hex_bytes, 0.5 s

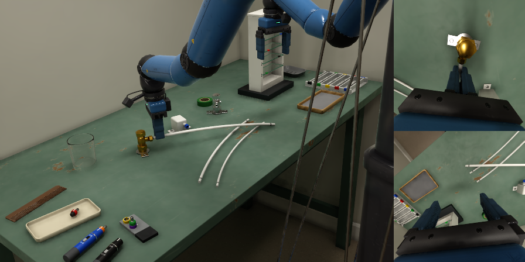R 236 421 1500, 0 100 0, -88 0 -47, 94. L -159 607 1293, 2 100 0, -29 0 96, 8. Base. Camera 1509, -3 42 91, 100 6 0

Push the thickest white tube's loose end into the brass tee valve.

8008008008008008000008017FA8047FD7F58029CB800800800
